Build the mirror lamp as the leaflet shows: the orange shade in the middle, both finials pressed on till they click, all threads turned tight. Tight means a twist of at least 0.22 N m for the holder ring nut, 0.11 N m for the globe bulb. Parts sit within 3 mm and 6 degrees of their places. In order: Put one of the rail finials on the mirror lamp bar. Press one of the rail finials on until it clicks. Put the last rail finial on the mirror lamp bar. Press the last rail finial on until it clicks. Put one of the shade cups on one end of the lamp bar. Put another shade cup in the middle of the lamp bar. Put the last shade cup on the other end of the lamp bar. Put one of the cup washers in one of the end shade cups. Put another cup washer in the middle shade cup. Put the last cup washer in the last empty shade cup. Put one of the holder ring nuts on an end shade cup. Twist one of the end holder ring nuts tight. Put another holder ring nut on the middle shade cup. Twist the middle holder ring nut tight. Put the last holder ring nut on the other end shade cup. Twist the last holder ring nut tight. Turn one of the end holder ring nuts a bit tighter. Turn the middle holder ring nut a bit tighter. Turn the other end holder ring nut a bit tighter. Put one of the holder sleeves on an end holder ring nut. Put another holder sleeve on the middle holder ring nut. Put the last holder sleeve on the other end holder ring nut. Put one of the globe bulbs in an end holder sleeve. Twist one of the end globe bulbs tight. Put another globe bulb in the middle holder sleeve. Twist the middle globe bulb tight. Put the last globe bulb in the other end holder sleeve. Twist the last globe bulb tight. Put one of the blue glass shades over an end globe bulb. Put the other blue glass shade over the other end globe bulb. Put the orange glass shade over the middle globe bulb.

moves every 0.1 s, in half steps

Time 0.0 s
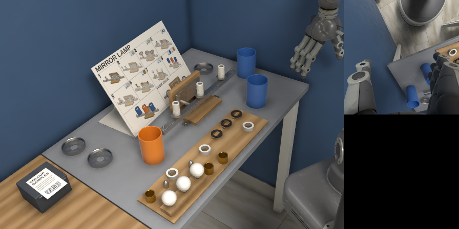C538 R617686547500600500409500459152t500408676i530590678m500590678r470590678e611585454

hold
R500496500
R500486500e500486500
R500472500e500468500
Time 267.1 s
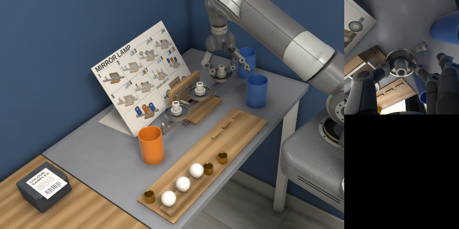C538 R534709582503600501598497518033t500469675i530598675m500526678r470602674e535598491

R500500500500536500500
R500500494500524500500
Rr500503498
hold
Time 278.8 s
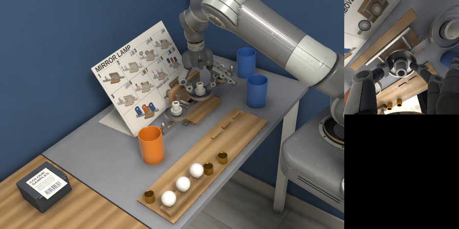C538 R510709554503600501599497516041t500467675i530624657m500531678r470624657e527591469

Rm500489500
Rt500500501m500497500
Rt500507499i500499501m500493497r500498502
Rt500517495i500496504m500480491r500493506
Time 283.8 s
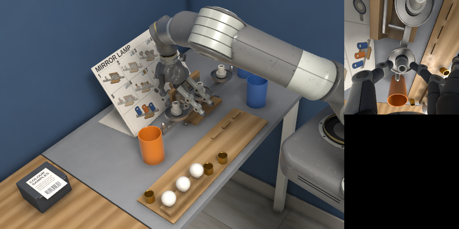C538 R487705526504600498586496449043t500466676i530624657m500532678r470625657e518598442

R501520499
R501516501
R501510501
R499506501
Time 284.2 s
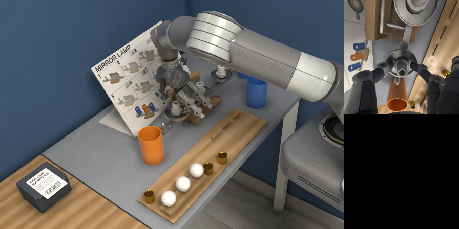C538 R488708526503600499586497449041t500468675i530624657m500532678r470625657e517599442

Rt500497501
Rt500496501
R500504500t500495501
Rt500506501m500491500
Rt500501500m500496499
Rt500508498i500496504m500486496r500496503
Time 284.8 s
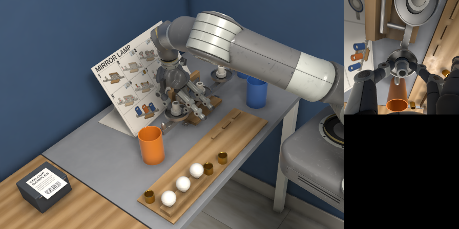C538 R487709526503600499586497449036t500470675i530624657m500529678r470625657e517599442

Rt500516494i500493506m500474489r500493506
Rt500522492i500493506m500465485r500493506
Ri500492506r500492506
R499500499500506500500t500518494i500492506m500472489r500492506
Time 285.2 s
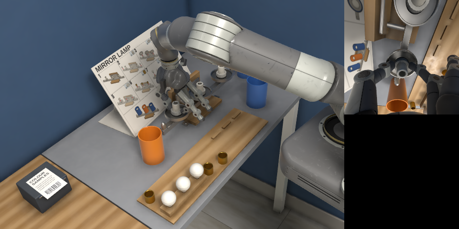C538 R488709526503600499586497449033t500471675i530617663m500527677r470617664e516600442

R499500499500516500500t500512497i500492506m500480494r500492506
R500500500500524500500t500509498i500492505m500484496r500492505
R500500500500526500500t500512497i500492505m500480494r500492505
R499500499500526500500t500515496i500492504m500476492r500492505
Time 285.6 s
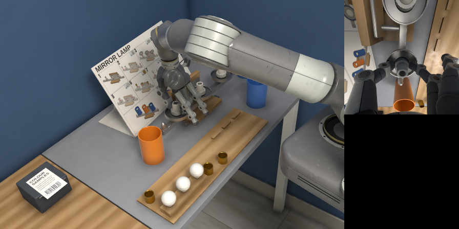C538 R488709526503600498575497434033t500471675i530606671m500528678r470606671e516601441

R499500499500526500500t500517495i500492504m500472490r500492504
R500500500500526500500t500519493i500493503m500469488
R499500499500526500500t500521492i500493503m500465485r500496502
R497500500500528500500t500522491m500464484r500496502
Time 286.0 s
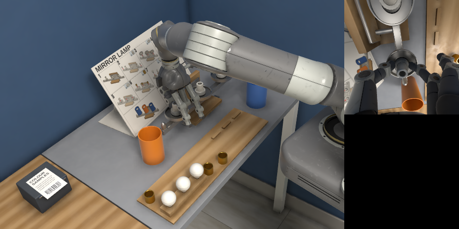C538 R488709526503600498561497421032t500472675i530597675m500528677r470599675e514604440

R497500500499528501500r500496502
R496500498499526501500t500522492r500497501
R496500498500526500500
R496500498500528500500
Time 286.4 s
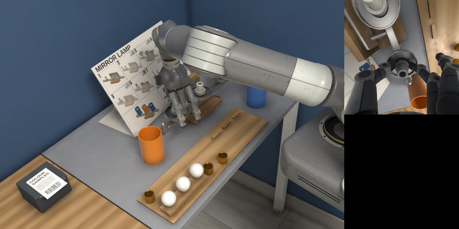C538 R488709526502600497547496412032t500473675i530595676m500528677r470595676e513606439

R496500498500528500500
R494500500500522500500
hold
R497500500
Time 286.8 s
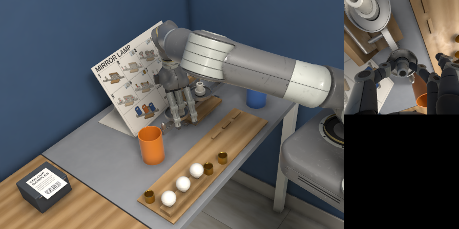C538 R488709526502600497534496406032t500472675i530595676m500528677r470595676e512608439

hold
hold
R500500500500500500500
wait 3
R500500500500500500500
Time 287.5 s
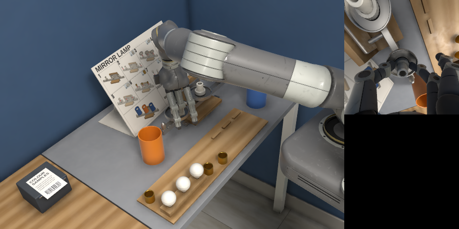C538 R488709526502600497535496406032t500472675i530595676m500528677r470595676e512608439

hold
hold
hold
Rt500516495m500474491
Rt500505499m500492498
Rt500499500m500501500
Rt500498500m500502500
Rt500497500m500502500
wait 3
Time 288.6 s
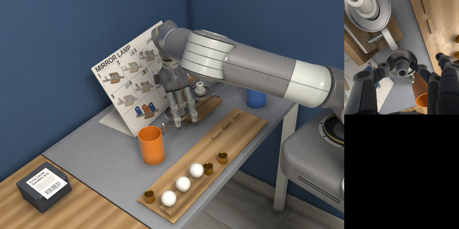C538 R488709526502600497535496406038t500470675i530595676m500531678r470595676e513608438

R501500501500498500500t500497500
R499500501500492500500
R499500501499480501500t500497500
R499500501499458501500
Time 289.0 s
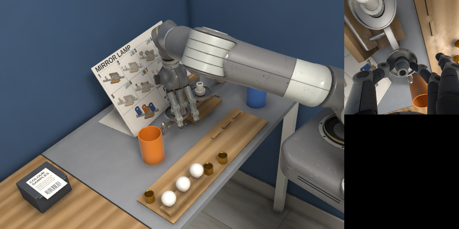C538 R488709526502600497546496411038t500470674i530595676m500531678r470595676e513606439

R499502501500440500500t500497501
R497502500500436500500t500496501
R499502499500442500500
R499502499500454500500
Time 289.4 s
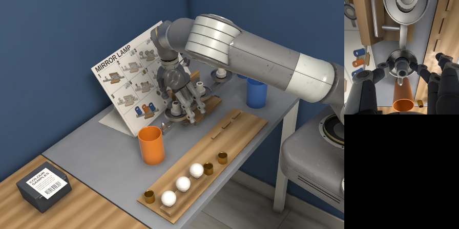C538 R488709526503600498580496441039t500469674i530595676m500531678r470595676e516601442

R499502499500468500500t500496501
R497500500500482500500t500496501
R499502499500490500500
hold
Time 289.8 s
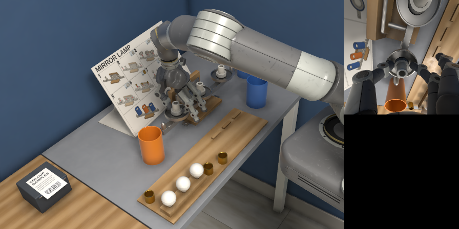C538 R488709526503600499588497452040t500469674i530595676m500531678r470595676e517599443

hold
Rt500494502i500508496m500499500r500508496
Rt500496502i500530481m500491500r500530481
Rt500500501i500528482m500496499r500528482
R497502500t500508498i500513491m500486495r500514490
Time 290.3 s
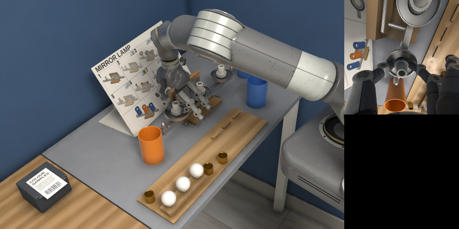C538 R488709526503600499588497452037t500468675i530619662m500528678r470619662e517598443

Rt500517494i500498502m500474489r500498502
Rt500522492i500492506m500466485r500492506
Ri500492506r500492506
R500500500500506500500t500522493i500492506m500465485r500492506
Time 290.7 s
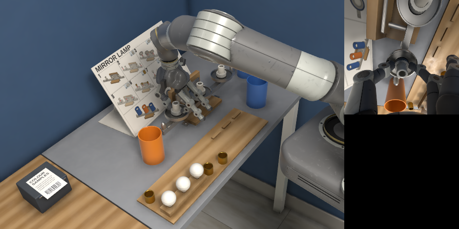C538 R488709526503600499588497452033t500471674i530614665m500527677r470615665e517599443

R500500500500516500500i500492505r500492505
R499500499500522500500t500519494i500492505m500469488r500492505
R499500499499524501500t500515495i500492505m500473490r500492505
R499500499499524501500t500517494i500492504m500470488r500492504
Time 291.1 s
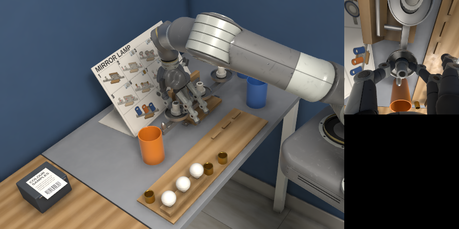C538 R488709526503600498580497440032t500472674i530605671m500527677r470605671e516600442

R497500497500524500500t500520493m500466486
R496500496500524500500t500521492i500496502m500465485r500496502
R496500496499524501500i500495502r500495502
R494500497499526501500
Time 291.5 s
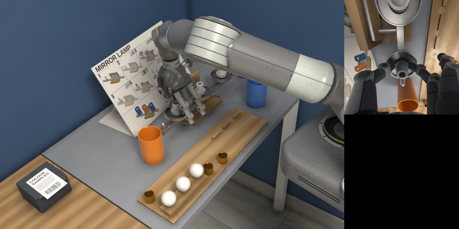C538 R488709527503600498570497428032t500472674i530598675m500527677r470598675e515602441

R494500497500526500500
R492500494500520500500
hold
R489500494499504501500
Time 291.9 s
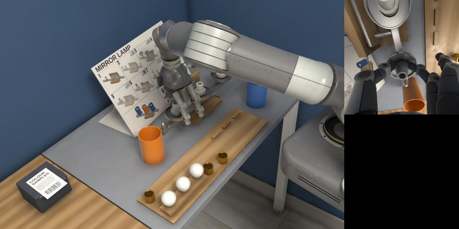C538 R489709527503600498560497420030t500473674i530595676m500526677r470595676e514604441

hold
R499500499500500500500
hold
hold
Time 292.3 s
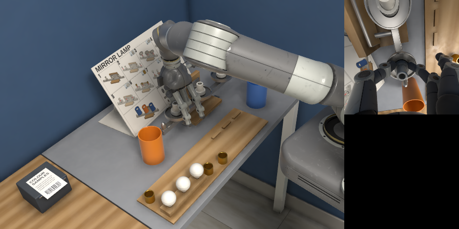C538 R489709527503600498561496421029t500473674i530595676m500526677r470595676e514603441

hold
hold
R500500500500500500500
hold
hold
